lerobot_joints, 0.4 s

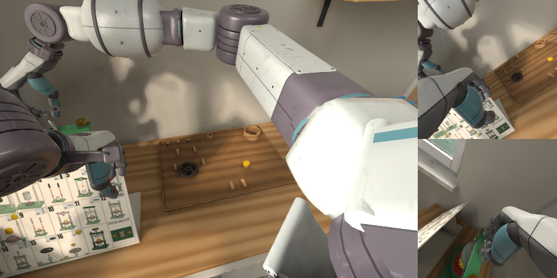R joints 123 44 -93 87 104 -54 -13, 840 -132 337, 2 4 -100, 60 80 4, 27, tips 20 33 153, 33 82 154, 8 79 153. L joints 96 21 -66 132 53 -96 57, 499 -133 298, 0 0 -100, -76 65 0, 36, tips 22 -30 153, 33 -86 155, 9 -86 154. Torso joints 457. Base. Head -52 42. Camera 179 -66 642, 46 -59 -66, -79 -62 0
{"right_j1.pos": 123.2, "right_j2.pos": 43.9, "right_j3.pos": -92.8, "right_j4.pos": 86.5, "right_j5.pos": 103.7, "right_j6.pos": -54.1, "right_j7.pos": -12.7, "right_grip.pos": 23, "right_thumb_x.pos": 20.0, "right_thumb_y.pos": 33.2, "right_thumb_z.pos": 152.6, "right_index_x.pos": 33.1, "right_index_y.pos": 82.1, "right_index_z.pos": 153.8, "right_middle_x.pos": 8.5, "right_middle_y.pos": 79.3, "right_middle_z.pos": 153.2, "left_j1.pos": 96.0, "left_j2.pos": 21.4, "left_j3.pos": -66.1, "left_j4.pos": 132.2, "left_j5.pos": 53.2, "left_j6.pos": -95.8, "left_j7.pos": 56.9, "left_grip.pos": 30, "left_thumb_x.pos": 21.8, "left_thumb_y.pos": -29.6, "left_thumb_z.pos": 152.9, "left_index_x.pos": 33.3, "left_index_y.pos": -86.2, "left_index_z.pos": 154.6, "left_middle_x.pos": 9.0, "left_middle_y.pos": -85.7, "left_middle_z.pos": 154.1, "t1.pos": 456.9, "forward.pos": 0.0, "left.pos": 0.0, "turn_left.pos": 0.0, "pan.pos": -52.0, "tilt.pos": 41.6}

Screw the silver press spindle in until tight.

{"right_j1.pos": 110.1, "right_j2.pos": 34.1, "right_j3.pos": -69.2, "right_j4.pos": 68.1, "right_j5.pos": 112.3, "right_j6.pos": -83.8, "right_j7.pos": -59.1, "right_grip.pos": 24, "right_thumb_x.pos": 20.1, "right_thumb_y.pos": 33.4, "right_thumb_z.pos": 152.6, "right_index_x.pos": 33.1, "right_index_y.pos": 82.1, "right_index_z.pos": 153.8, "right_middle_x.pos": 8.4, "right_middle_y.pos": 81.5, "right_middle_z.pos": 153.2, "left_j1.pos": 96.2, "left_j2.pos": 21.4, "left_j3.pos": -65.7, "left_j4.pos": 132.3, "left_j5.pos": 53.6, "left_j6.pos": -96.1, "left_j7.pos": 56.8, "left_grip.pos": 30, "left_thumb_x.pos": 22.3, "left_thumb_y.pos": -29.6, "left_thumb_z.pos": 153.0, "left_index_x.pos": 33.3, "left_index_y.pos": -86.1, "left_index_z.pos": 154.6, "left_middle_x.pos": 8.8, "left_middle_y.pos": -85.6, "left_middle_z.pos": 153.7, "t1.pos": 453.4, "forward.pos": 0.0, "left.pos": 0.0, "turn_left.pos": 0.0, "pan.pos": -52.0, "tilt.pos": 41.6}
